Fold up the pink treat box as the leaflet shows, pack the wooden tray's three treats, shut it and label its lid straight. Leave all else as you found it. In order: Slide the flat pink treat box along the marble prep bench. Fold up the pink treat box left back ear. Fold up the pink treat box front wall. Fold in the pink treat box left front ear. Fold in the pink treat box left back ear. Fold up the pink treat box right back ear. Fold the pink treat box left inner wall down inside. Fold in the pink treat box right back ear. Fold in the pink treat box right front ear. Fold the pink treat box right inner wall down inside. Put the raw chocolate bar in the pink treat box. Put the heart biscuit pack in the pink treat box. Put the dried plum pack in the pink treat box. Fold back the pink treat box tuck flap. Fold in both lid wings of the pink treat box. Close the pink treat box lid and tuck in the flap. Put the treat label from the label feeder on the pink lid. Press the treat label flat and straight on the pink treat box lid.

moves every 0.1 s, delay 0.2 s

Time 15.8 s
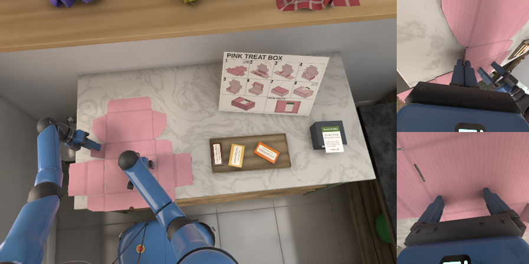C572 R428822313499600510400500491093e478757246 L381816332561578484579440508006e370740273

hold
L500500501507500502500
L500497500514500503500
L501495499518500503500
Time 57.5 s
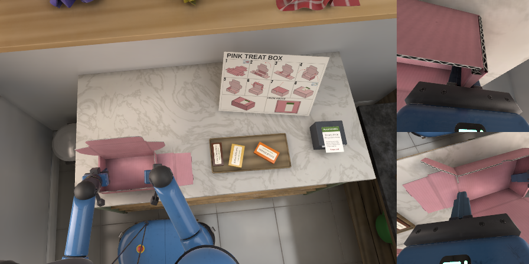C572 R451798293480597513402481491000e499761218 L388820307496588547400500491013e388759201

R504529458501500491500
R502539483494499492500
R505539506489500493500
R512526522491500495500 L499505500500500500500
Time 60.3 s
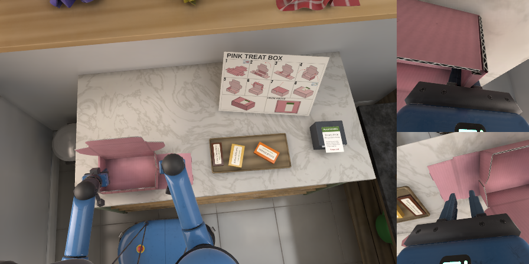C572 R471799309489598515401491491045e496761225 L388820307496588547400500491013e388759201

R549530507492500494494
R543537506490500493500
R532532504491500494500
R516517502495500497500
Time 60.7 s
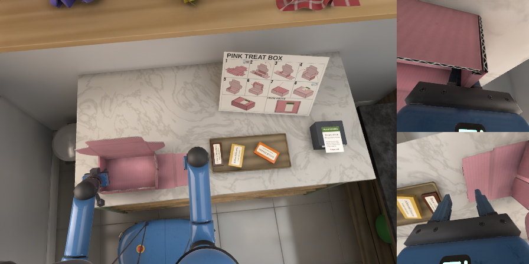C572 R492811312497600504400497491052e496761230 L388820307496588547400500491013e388759200

hold
hold
hold
hold
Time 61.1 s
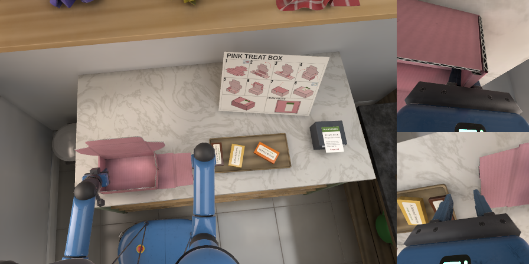C572 R497815312499600500400499491050e496761233 L388820307496588547400500491013e388759201

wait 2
R500500500
hold
R500500500
R500500500
hold
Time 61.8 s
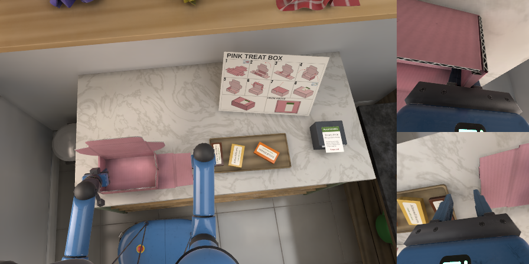C572 R497815312500600500400500491050e496761232 L388820307496588547400500491013e388759201

hold
R498508501 L500498501
R496516502 L500491502
R496516502 L500488503
R497511500 L501490501
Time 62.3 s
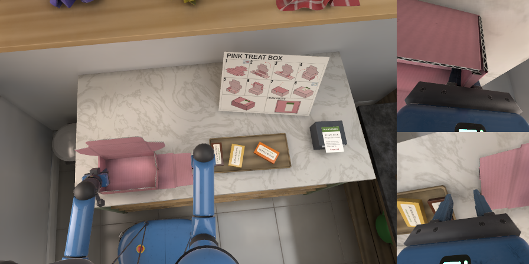C572 R496819312500600500400500491050e496761232 L388818307495588547400500491013e388760200

R497506499 L501494500
R495503499
R492501499502500501500
R491499499503500503500
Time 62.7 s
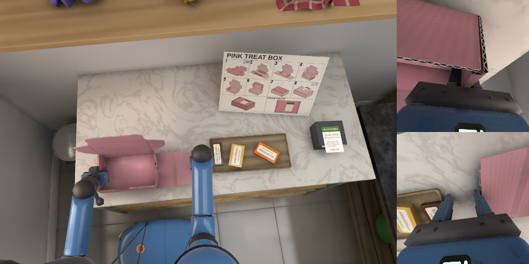C572 R494822312500600500400500491050e496761232 L389816308495588547400499491013e388760201

R491494499504500507500 L500503500
R491489499504500512508 L502506499
R490484499505501517500 L503508500
R489480499506501519514 L503508500
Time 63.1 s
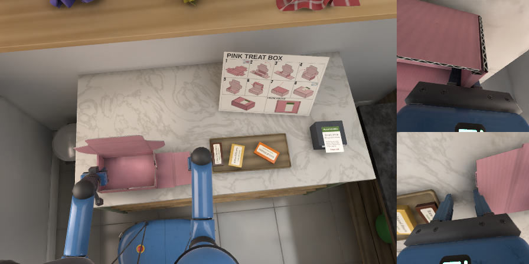C572 R491820312490599505401490491049e496761229 L388817308494588547400498491013e388759201

R486478499507502519500 L503507500
R482478498506502519506 L502507500
R476477497505502518500
R472478497503502515500 L501504500
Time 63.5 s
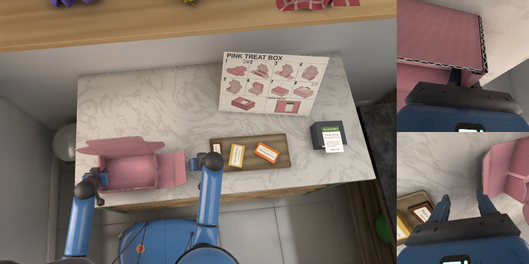C572 R485810311463592515407464492068e496761224 L388820308496588547400500491013e388760201

R467480498501501512500
R463484498500500510500
R461490497500500508500
R460494497499500505500
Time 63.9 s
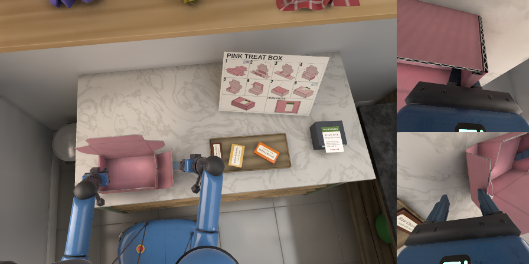C572 R471801310446582518416447493068e496761220 L388820308496588547400500491013e388760201

R461500497499499503500
R463505497500499501500
R468507497501500498500
R474507498501500496500
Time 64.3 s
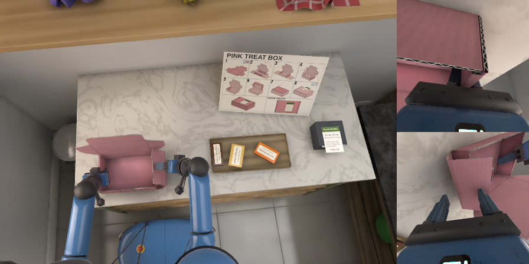C572 R454801308442580518418443493068e497761219 L388820308496588547400500491013e388760201

R480506499501500496500
R487504499501500496480
R494502500
hold
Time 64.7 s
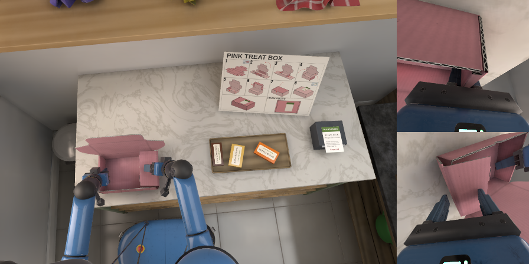C572 R445803307447583520415448492068e497761220 L388820308496588547400500491013e388760201

hold
hold
R500501501
R500502501500500499495
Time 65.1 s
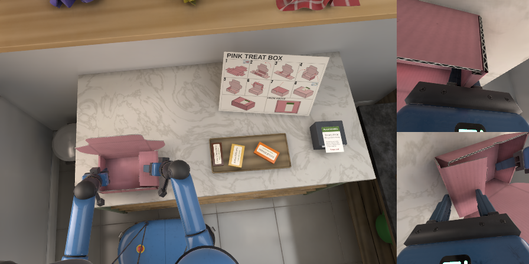C572 R444803307447583519415448492049e497761220 L388820308496588547400500491013e388760201

R500506502502501495500
R500511504503502490494
R500514506505502486500
R500516507507502483495
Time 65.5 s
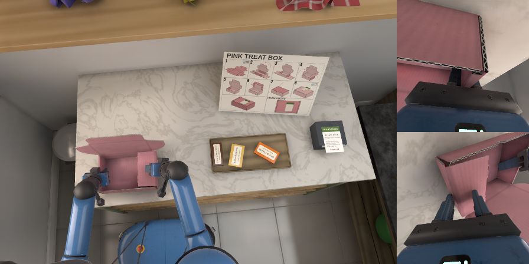C572 R444805308454586522411454492039e497761220 L388820308496588547400500491013e388760201

R499517507509503481500
R498520508511503480500
R497520508513502480500
R497519507513501482492
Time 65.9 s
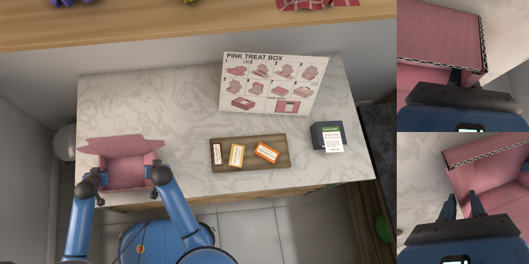C572 R444812310480591535402481491034e497761222 L388820308496588547400500491013e388760201

R500512505508500489500
R501507502503500496471
R505506502
R507505502
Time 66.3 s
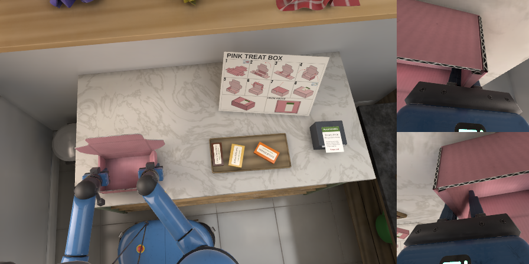C572 R444816312494588547400499490027e497761223 L388820308495588546400499491013e388760202

R506503502
R505502502
R503500502
R502499502
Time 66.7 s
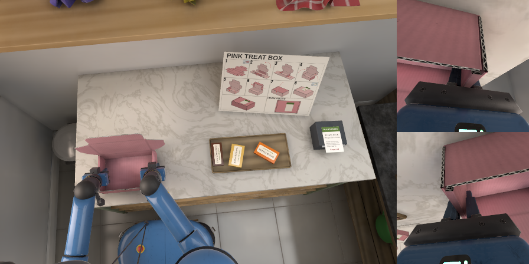C572 R445816312492588547401496490016e498761221 L388820308495588546400500491013e388760201

R501498501
hold
R501499501
R501500501
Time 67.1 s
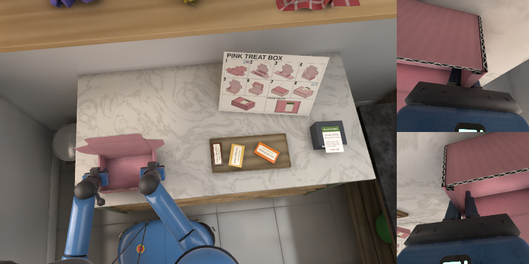C572 R445815313495588547400499491015e497761222 L388820308496588546400500490013e388760201

hold
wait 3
R502500501
hold
hold
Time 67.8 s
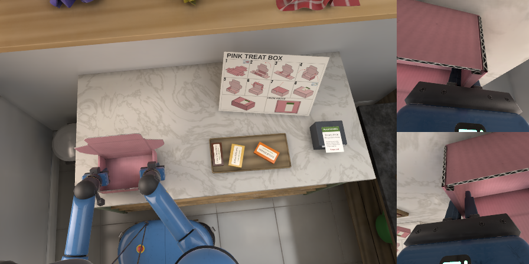C572 R445815313495588547400499491014e497761222 L388820308496588546400500491013e388760201

hold
R500504501500500500507
R500509500
R500510500
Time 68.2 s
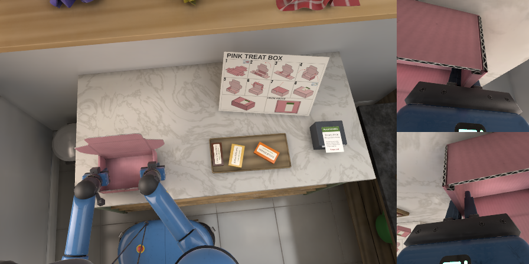C572 R446815313495588547400500491013e497761222 L388820308496588546400500491013e388760201

R500514500
R500516500499501500507
R500518500499501500510
R500515500499500500503
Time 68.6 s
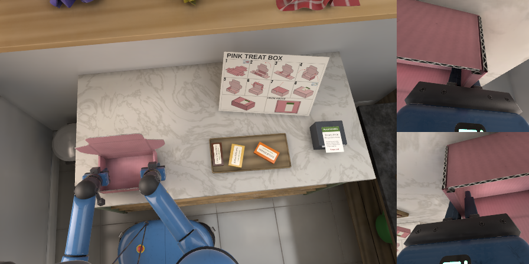C572 R446817313496588547400500491014e497761222 L388820308495588546400500491013e388760202

R500507502
R500508502
R501508502
R501509503
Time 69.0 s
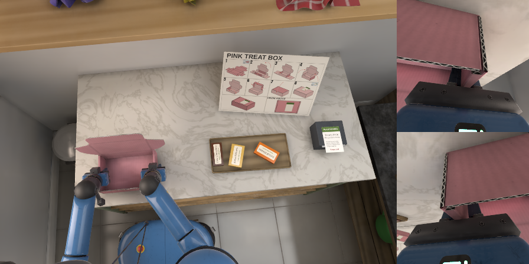C572 R446820312496589546400500491017e497761223 L388820308495588546400500491013e388760202

hold
R500509503
hold
hold
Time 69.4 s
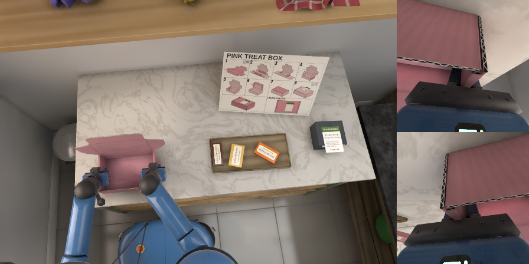C572 R446820312496589545400500491017e497761223 L388820308495588546400500491013e388760202

R501502505 L500501501
R503497508502500500500 L503498503
R515497513 L516498509501500500500
R529498515 L529499513
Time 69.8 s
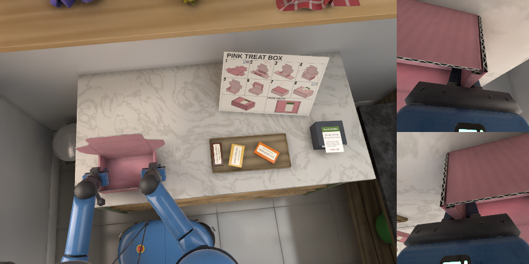C572 R446820313496589545400500491017e497761223 L389820308496588547400500491013e388760202

R535498514 L535499514
R536499513 L536499514
R535500513 L536499514
R535500514 L536500514
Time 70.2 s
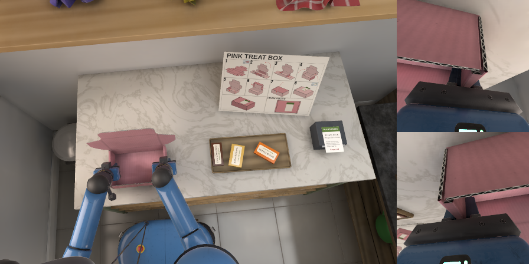C572 R460819320495589546400499490017e498761221 L403819315495588547400499490013e386761210

R535500515 L535500514
R533500514500500500517 L532500514500500500521
R520500508 L520500508
L507500502
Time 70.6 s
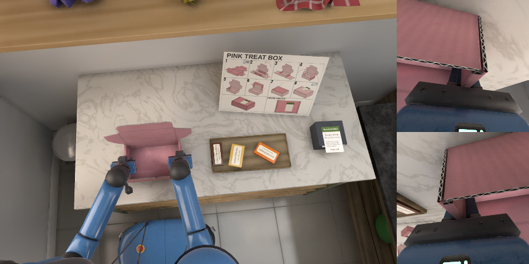C572 R476819326495589546400499490017e497761221 L418819321495588547400499490013e390761220

R500500500
L498500499
hold
R500497500500500500507 L500498500500500500507
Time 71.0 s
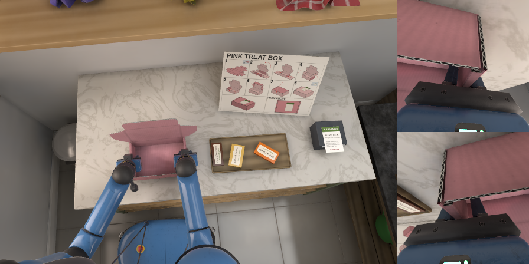C572 R477819327495588546400499490034e497761222 L420819322495588547400499490034e390761221

R500485500 L500486501
R500470500500500500507 L500471500500500500506
R500459499 L499460499
R504456499499500500505 L496457497500500500503
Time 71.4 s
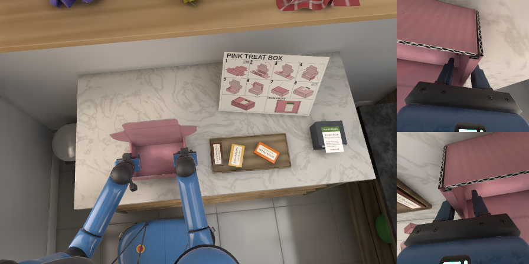C572 R477812327495588546400499490048e497761221 L420813322495588547400500490047e390761221

R521470500496501499500 L482465490
R539488500491501499503 L468478482
R550503500488501500500 L459490478
R555512500488501499504 L456498476
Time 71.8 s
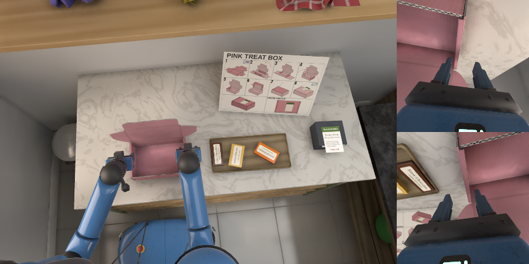C572 R486799327496591540400499491056e496761225 L412797317495588547400500490050e388761216

R556515500487501498500 L454500474
R552515499488501498500 L458500476
R532509499493500499500 L474501485
R511503500
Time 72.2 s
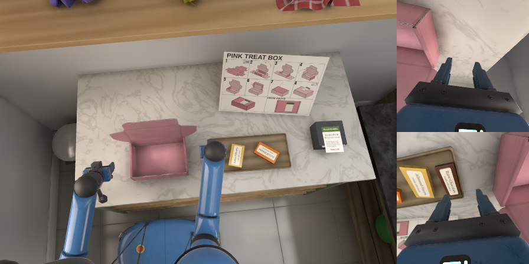C572 R510805327497597523400499492060e498760235 L393797306496588547400500491050e386759200

L499500500
R500500501500501499500
hold
hold
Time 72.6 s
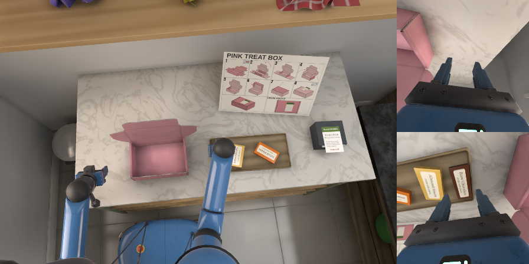C572 R513806327498598521400500492060e499760237 L391797305495588547400500490050e387759199

hold
hold
R500500499 L500500499
L500499498
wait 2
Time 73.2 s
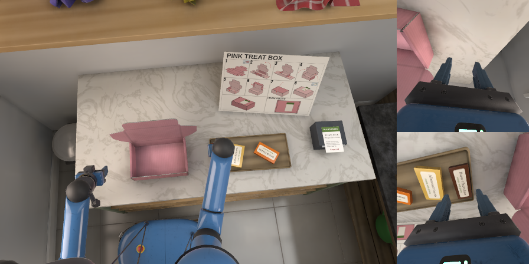C572 R513806327498598521400500493060e499760237 L391797305495588547400500490050e387759198

hold
R500509499
R500518498
R500522498
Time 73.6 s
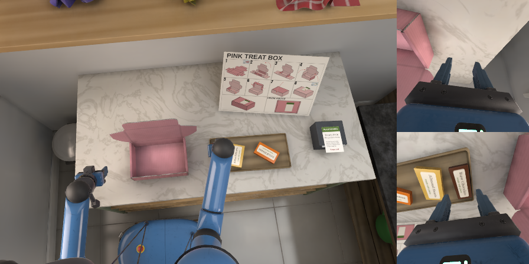C572 R513808326498598521400500493060e499760236 L391797304495588547400500490050e387759198

R500521499 L500500500
R500518499
R500515499500500500496
R500510499
